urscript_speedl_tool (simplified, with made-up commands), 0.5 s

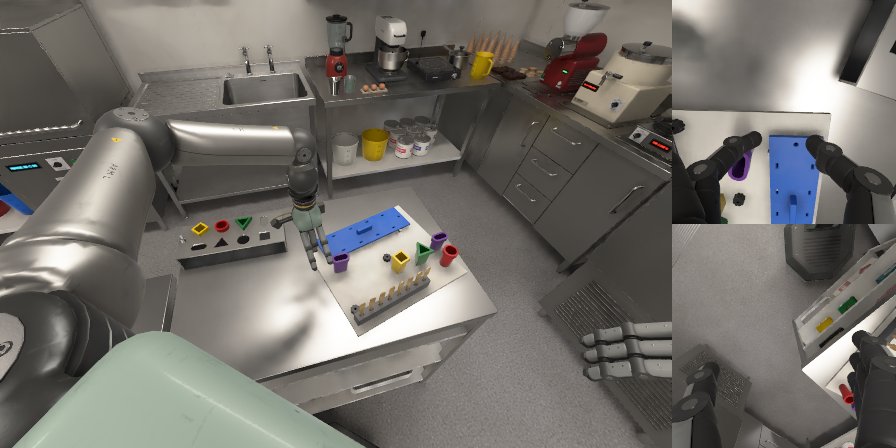R 414 385 82, 0 100 0, -90 0 43, 126, tips 0 -75 145, 23 74 147, 0 74 147, -23 74 147. L -82 621 503, 0 100 -3, -43 3 90, 43, tips 0 31 145, 23 -103 129, 0 -30 147, -23 -102 129. Base. Head 25 47. Camera 752, 0 74 68, 100 0 0

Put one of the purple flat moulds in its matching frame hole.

right: speedl(in_tool([0.000, -0.002, 0.000, 0.00, 0.00, 0.00]), a=5)
right: rq_move(0)
right: set_thumb([0.000, 0.000, 0.000])
right: set_index([0.000, 0.000, 0.000])
right: set_middle([0.000, 0.000, 0.000])
right: set_ring([0.000, 0.000, 0.000])
left: speedl(in_tool([-0.138, -0.113, 0.009, 0.00, 0.00, 0.25]), a=5)
left: rq_move(168)
left: set_thumb([0.000, 0.000, 0.000])
left: set_index([0.000, 0.000, 0.000])
left: set_middle([0.000, 0.000, 0.000])
left: set_ring([0.000, 0.000, 0.000])
set_base([0.000, 0.000, 0.000])
set_head([0.00, 0.00])
